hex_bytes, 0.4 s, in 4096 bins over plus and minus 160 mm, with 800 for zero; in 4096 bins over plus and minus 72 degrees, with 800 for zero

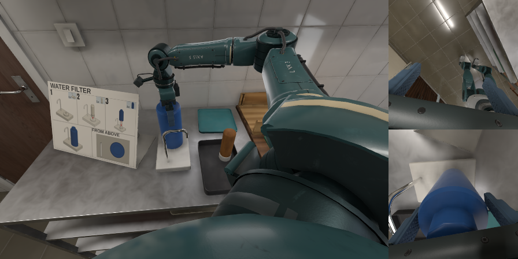R -97 363 479, 0 100 0, -27 0 96, 105. L -530 36 -113, 0 100 0, 67 0 74, 110. Base. Head -48 43. Camera 557, 0 68 73, 100 0 0

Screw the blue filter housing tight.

7FA8068308008012AB0A8800800800800800800000800800800800800
